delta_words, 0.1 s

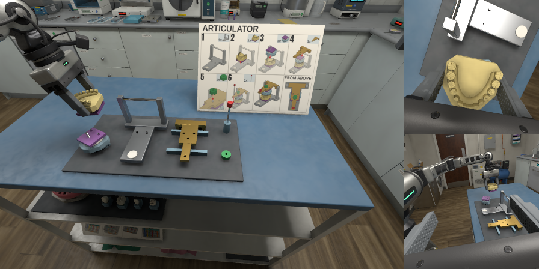R 249 77 173, -98 7 16, 15 -12 98, 110. L -310 278 400, 26 97 2, 8 0 -100, 71. Base. Camera 418, 0 71 71, 100 0 0

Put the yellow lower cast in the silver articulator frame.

R right 0 L right 12 down 1 near 11 ccw 10 close 10 B500500500
